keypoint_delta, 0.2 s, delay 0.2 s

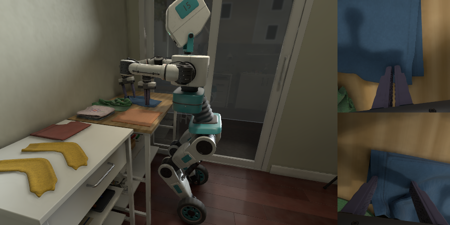R -323 377 1418, 20 98 -5, 95 -20 -23, 69. L -155 379 1240, 0 100 0, 97 0 -24, 5. Base. Camera 1163, 1 34 94, 100 -3 0

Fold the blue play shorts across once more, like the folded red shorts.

R500503500498501502506498500 L499504500505499499496499501 B500500500
